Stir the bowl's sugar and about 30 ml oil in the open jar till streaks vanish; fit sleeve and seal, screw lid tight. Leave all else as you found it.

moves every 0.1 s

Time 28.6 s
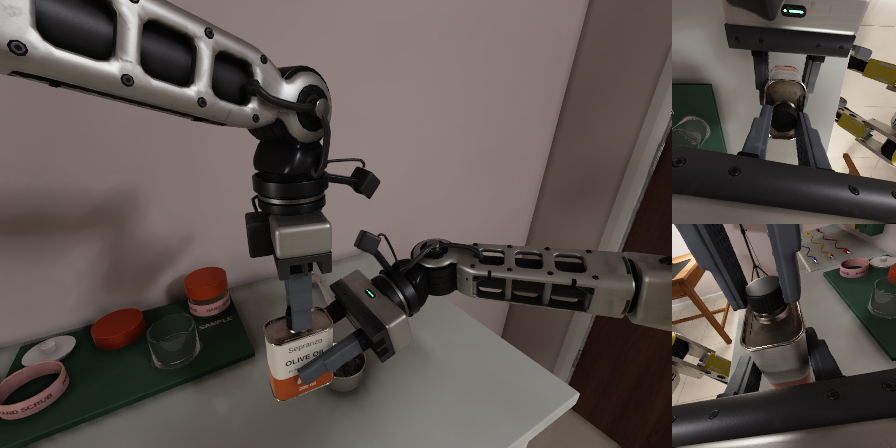C522 R490571318415534459457500590044e599542304 L493556319500600499539499408026e448485265

L500500499501446501500e499500500
L499500499500446501500e500500500
L499499499500445501500e502499500
L500499499500445501500e502500500
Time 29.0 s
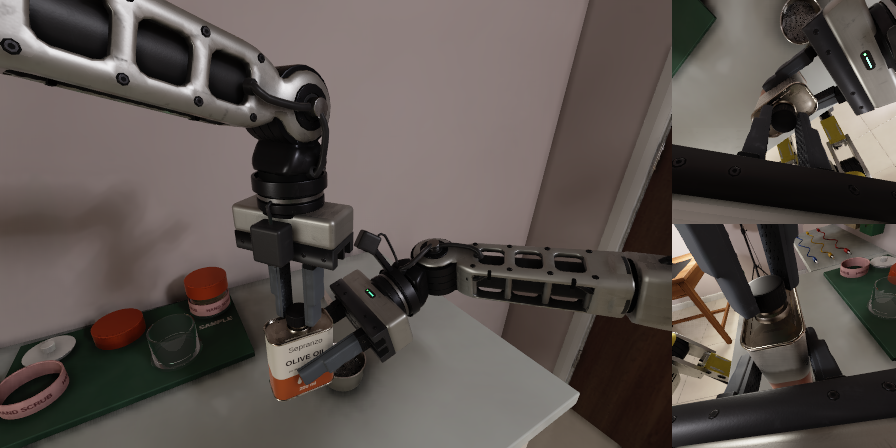C522 R491571318415534459457500590044e599542304 L493556319501600500594499466026e447485265

L500500499500446501500e501500500
L500500499499446501500e503500500
L500500499499446501500e503499500
L500500499499445501500e501500500
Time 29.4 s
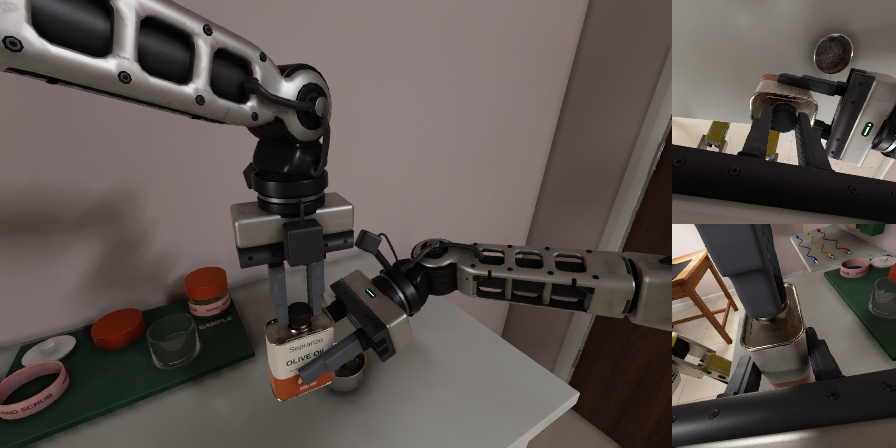C522 R491571318415534459456500590044e599542304 L493556319500600500589500546026e448485265

L500500499499445501500e501500500
L500500499500446501500e502500499
L500499499500446501500e502499499
L500499499499447500500e500500500
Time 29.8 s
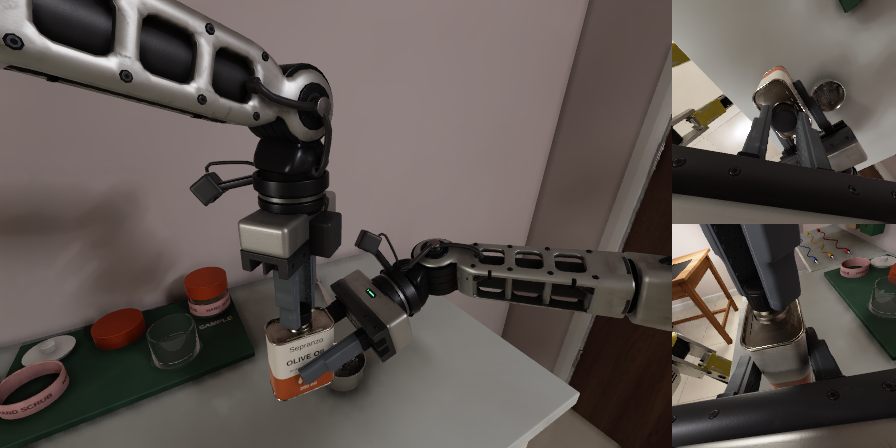C522 R491571318415534459456500590044e599542304 L493556319499600500527500596026e448484265

L500500499499453500500
L500500499500461500500
L501497499500477500500
L501494499
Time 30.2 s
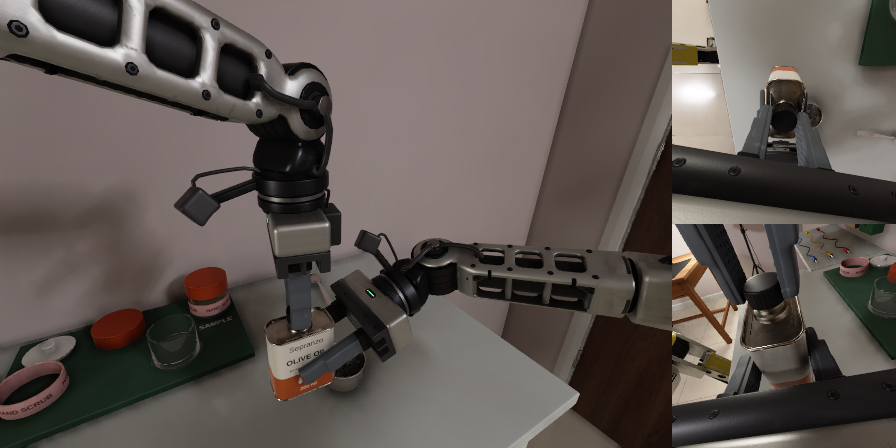C522 R491571318415534459457500590044e599542304 L493555319499600500471500596026e450483263

L500489500
L500483500
L500483500
L500486500
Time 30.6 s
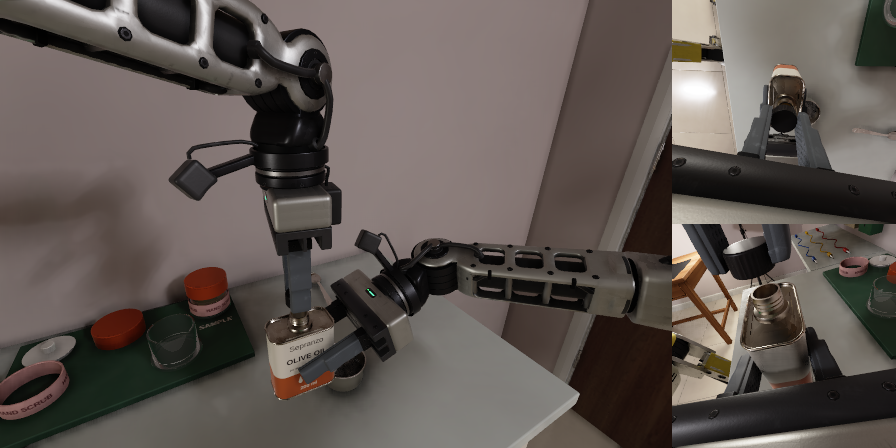C522 R491571318415534459457501590044e599542304 L493549319500600500471500596026e450482262

L500493500
hold
hold
L492498500
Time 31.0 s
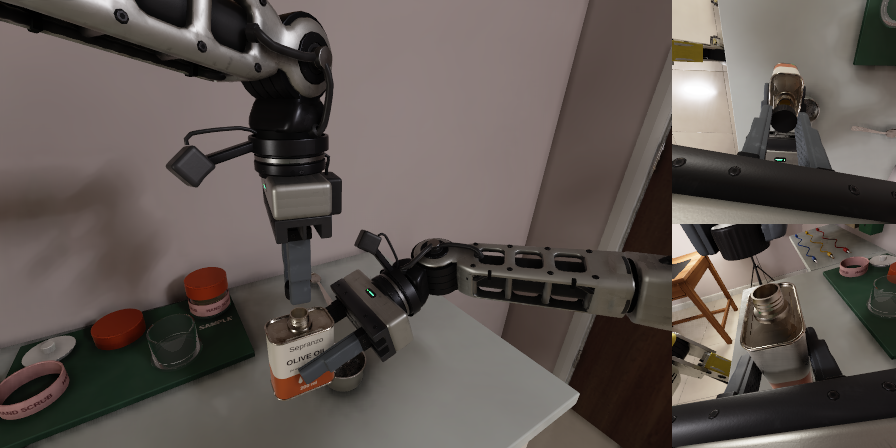C522 R491571318415534459457501590044e599542304 L493547319500600500471500596026e450482262

R499499500 L482496500
R491497502499504501500 L468492499
R482495505498509501500 L457489498
R468492509496516502500 L451488497e461498490
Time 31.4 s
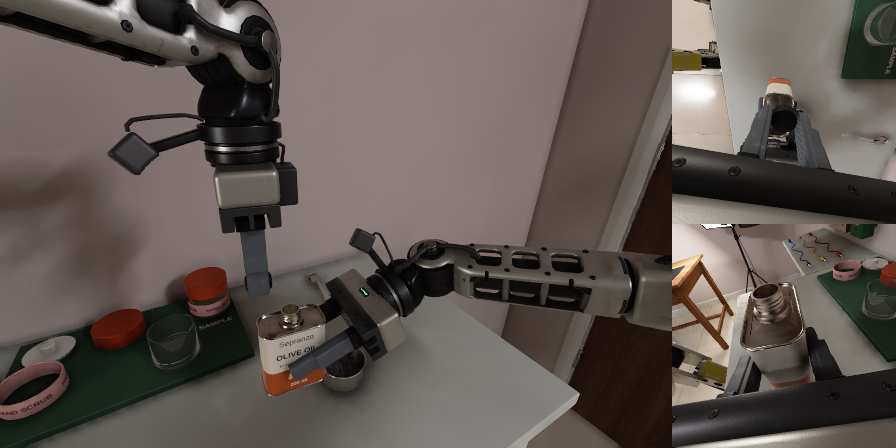C522 R487570319413533464463502593044e598542305 L480544319500600500471500596026e441479258

R456489514494523502500 L448488497e458503491
R450488517492527503500 L447488498e458506491
R448489517492528503500 L448487498e462507490
R448492517492528503500 L450488498e464510491
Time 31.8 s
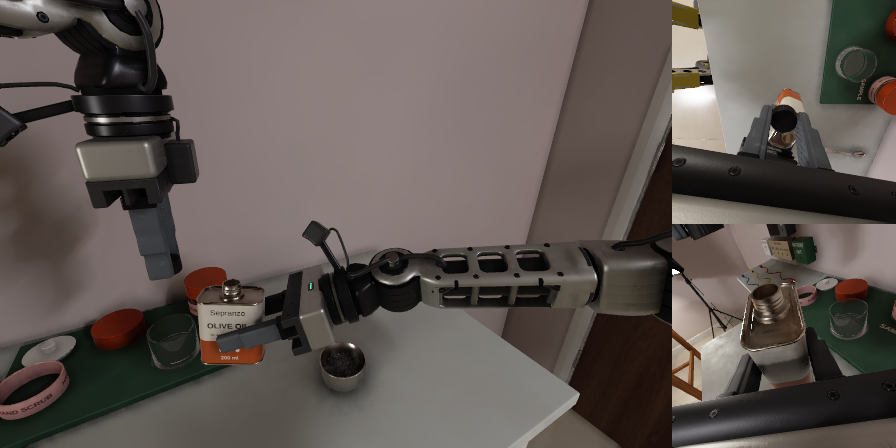C522 R466565326404527496499511599044e588537311 L457539318500600500471500596026e423481254

R448495517492528503500 L454489498e468511491
R449498518492528503500e436470513 L465492498
R450500519493529503500 L477494499
R453505518493529503500 L489497500
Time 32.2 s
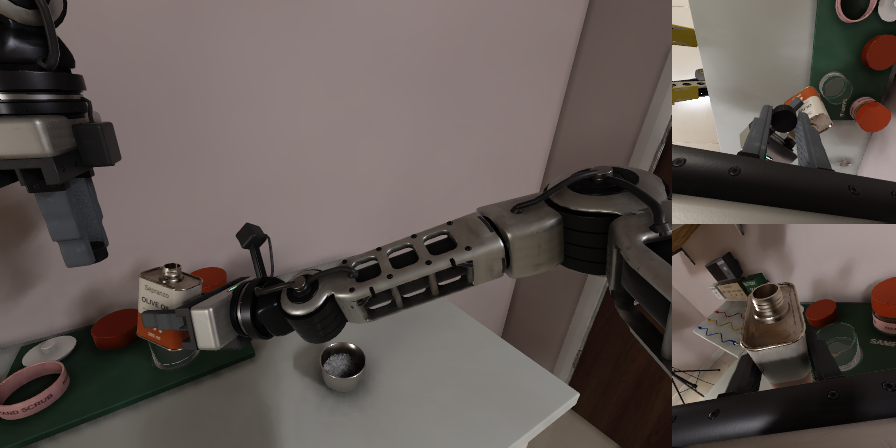C522 R443564334409524533538524589044e561525316 L441535317500600500471500596026e413485251

R454510517493528503500
R457520516492528503500
R460526514492528503500
R462529512493528503500
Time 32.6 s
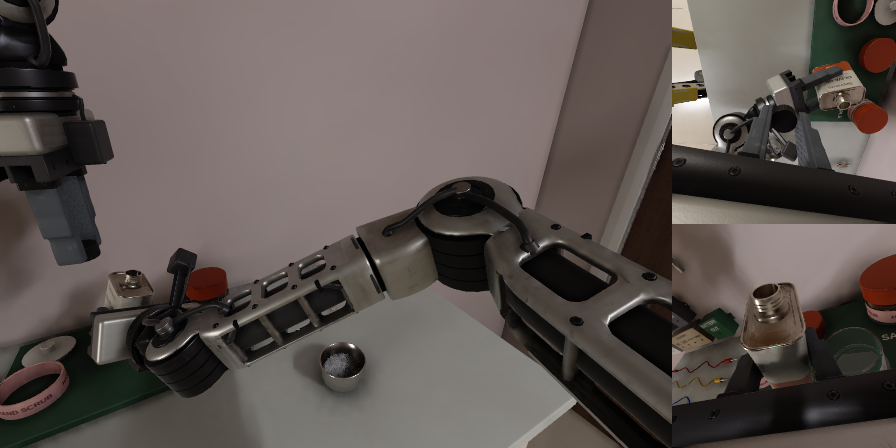C522 R424572341428526565569536563044e530530313 L440535317500600500471500596026e413485251

R466528511493526502500
R475522507494519502500
R484514504496512502500
R493506503497506505500e489517491
